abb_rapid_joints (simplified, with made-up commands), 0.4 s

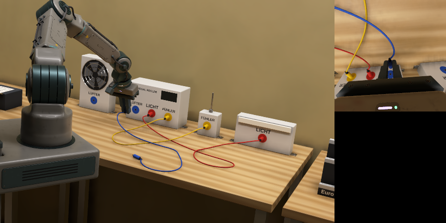R joints -69 63 -48 86 69 37 -36, 579 418 60, 32 19 -93, -51 86 1, 12. Torso joints 544. Base. Camera -555 -1428 684, 56 78 -27, 82 -56 9
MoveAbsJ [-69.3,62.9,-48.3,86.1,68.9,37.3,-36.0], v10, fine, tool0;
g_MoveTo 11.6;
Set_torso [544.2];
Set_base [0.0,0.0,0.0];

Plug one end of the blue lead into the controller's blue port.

MoveAbsJ [-68.7,63.1,-48.0,85.5,69.1,37.2,-36.2], v10, fine, tool0;
g_MoveTo 0.3;
